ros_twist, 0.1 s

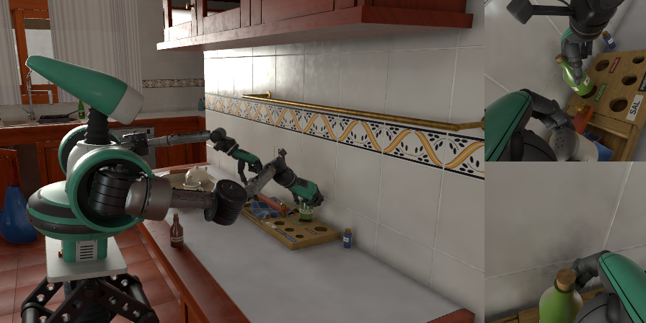R 745 15 101, 33 41 -85, 80 -60 3, 45, tips 15 17 124, 24 77 125, 6 77 125, -10 43 56, -22 42 51. L 602 167 155, 13 -10 -99, -79 59 -16, 30, tips 15 -24 124, 24 -68 125, 6 -69 125, -10 -43 56, -22 -42 51. Base. Camera -87 -1137 591, 43 87 -23, 90 -45 -1

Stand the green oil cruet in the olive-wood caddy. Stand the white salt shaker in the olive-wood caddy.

right_twist: {linear: {x: -0.001, y: -0.006, z: -0.015}, angular: {x: -0.06, y: 0.01, z: 0.00}}
right_gripper: {position: 0.030}
right_thumb: {thumb_x: 0.000, thumb_y: 0.000, thumb_z: 0.000}
right_index: {index_x: 0.000, index_y: 0.000, index_z: 0.000}
right_middle: {middle_x: 0.000, middle_y: 0.000, middle_z: 0.000}
right_ring: {ring_x: 0.000, ring_y: 0.000, ring_z: 0.000}
right_little: {little_x: 0.000, little_y: 0.000, little_z: 0.000}
left_twist: {linear: {x: 0.000, y: 0.000, z: 0.000}, angular: {x: 0.00, y: 0.00, z: 0.00}}
left_gripper: {position: 0.015}
left_thumb: {thumb_x: 0.000, thumb_y: 0.000, thumb_z: 0.000}
left_index: {index_x: 0.000, index_y: 0.000, index_z: 0.000}
left_middle: {middle_x: 0.000, middle_y: 0.000, middle_z: 0.000}
left_ring: {ring_x: 0.000, ring_y: 0.000, ring_z: 0.000}
left_little: {little_x: 0.000, little_y: 0.000, little_z: 0.000}
cmd_vel: {linear: {x: 0.000, y: 0.000}, angular: {z: 0.00}}
